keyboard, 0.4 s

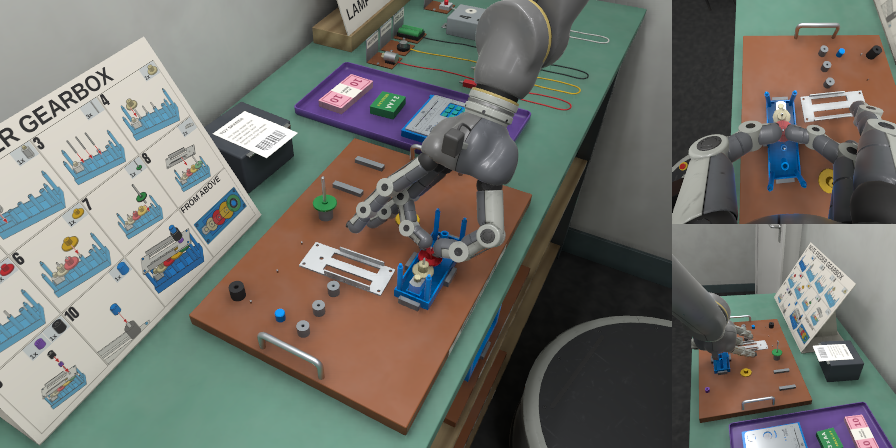R 95 553 515, -39 79 -48, -80 -2 61, 3, tips 0 -15 158, 30 95 176, 0 11 160, -30 102 174. Camera 624, -3 70 71, 100 5 0

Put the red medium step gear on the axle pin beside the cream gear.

> thumb 0 -6 2 middle 0 9 4 ring 0 -5 4
